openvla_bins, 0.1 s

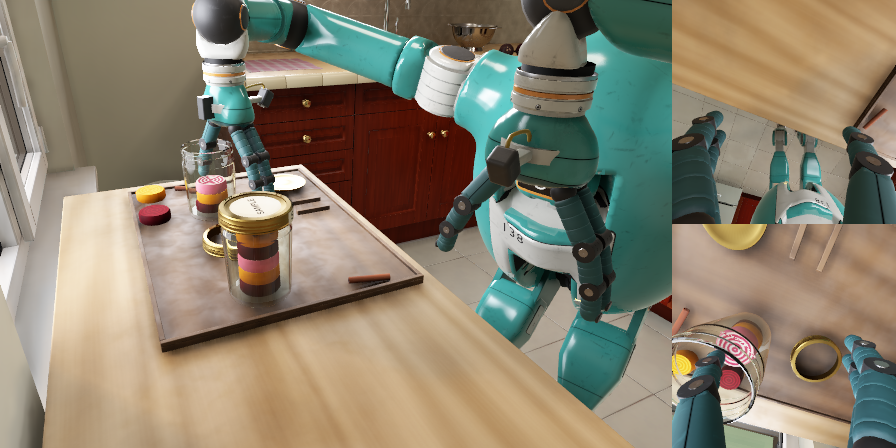R -163 -72 758, -3 89 45, 76 31 -57, 126, tips 0 -75 146, 12 74 147, -12 74 146. L 167 39 451, -2 89 45, -71 -33 63, 126, tips 0 75 145, 12 -74 147, -12 -74 147. Base. Camera 363, 2 -89 -45

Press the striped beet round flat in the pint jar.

128 128 129 128 128 128 255 128 128 128 128 128 128 128 128 128 128 128 128 128 128 128 255 128 128 128 128 128 128 128 128 128 128 128 128
